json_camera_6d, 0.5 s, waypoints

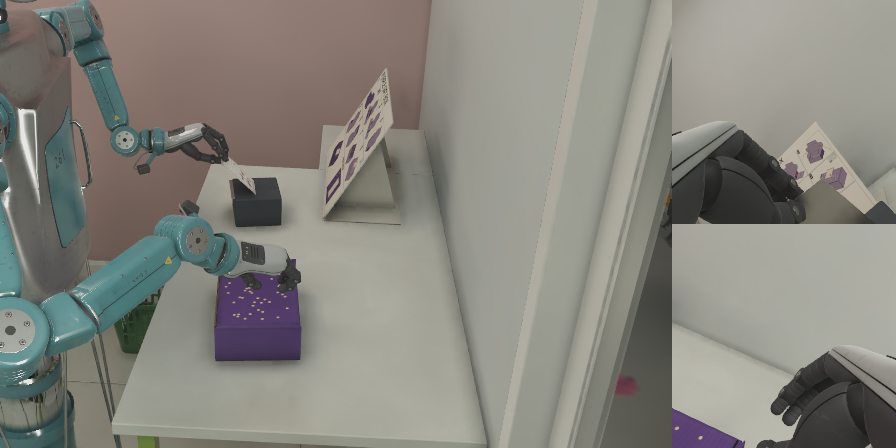R -112 98 1353, 4 52 85, 99 -11 2, 26, tips 15 27 124, 21 67 126, 4 68 126. L -268 -157 1900, 74 51 44, -65 72 26, 0, tips 16 -40 123, 22 -49 125, 5 -51 125. Base. Camera 933, 5 -88 -47
{"right": {"position": [-0.112, 0.098, 1.353], "rotation": [-0.105, -0.848, 0.520, 0.994, -0.110, 0.022], "gripper": 0.026, "thumb": [0.015, 0.027, 0.124], "index": [0.021, 0.067, 0.126], "middle": [0.004, 0.068, 0.126]}, "left": {"position": [-0.268, -0.157, 1.900], "rotation": [0.181, 0.474, -0.862, -0.646, 0.718, 0.259], "gripper": 0.000, "thumb": [0.016, -0.040, 0.123], "index": [0.022, -0.049, 0.125], "middle": [0.005, -0.051, 0.125]}, "base": [0.000, 0.000, 0.000]}

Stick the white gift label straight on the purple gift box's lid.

{"right": {"position": [-0.112, 0.098, 1.353], "rotation": [-0.103, -0.848, 0.520, 0.994, -0.107, 0.022], "gripper": 0.026, "thumb": [0.015, 0.027, 0.124], "index": [0.021, 0.068, 0.126], "middle": [0.004, 0.068, 0.125]}, "left": {"position": [-0.274, -0.181, 1.886], "rotation": [0.179, 0.473, -0.862, -0.643, 0.720, 0.261], "gripper": 0.000, "thumb": [0.016, -0.053, 0.119], "index": [0.020, -0.040, 0.121], "middle": [0.005, -0.047, 0.123]}, "base": [0.000, 0.000, 0.000]}
